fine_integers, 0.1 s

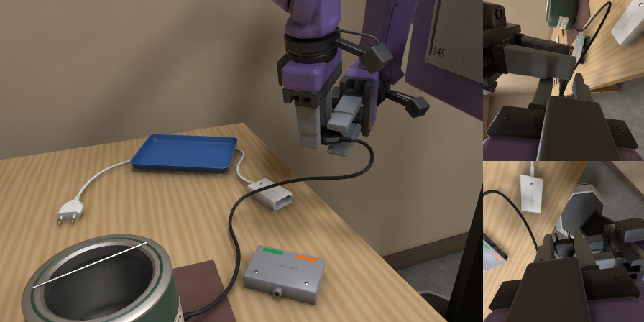R 397 74 120, -15 -19 -97, -61 -76 24, 34. L 367 91 117, 61 76 -24, -15 -19 -97, 34. Camera 579 595 344, -12 -89 -45, -99 15 -3
39701,7422,12050,27438,-9664,-1200,3405,36698,9058,11673,-17386,6114,-4762,3365

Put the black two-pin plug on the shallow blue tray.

39800,7319,12052,27441,-9662,-1204,42,36243,8578,11868,-17480,6065,-4762,3365
